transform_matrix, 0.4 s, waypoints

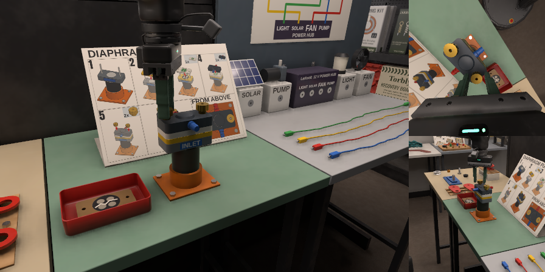R 251 556 178, 0 0 -100, -97 -24 0, 36. Camera -204 329 340, 87 29 -40, 32 -95 1
matrix: 0.245 -0.970 0.002 0.251 -0.970 -0.245 0.000 0.556 0.001 -0.002 -1.000 0.178; gripper: 0.036

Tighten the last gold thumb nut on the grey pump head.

matrix: 0.906 -0.424 0.002 0.252 -0.424 -0.906 0.000 0.556 0.002 -0.001 -1.000 0.178
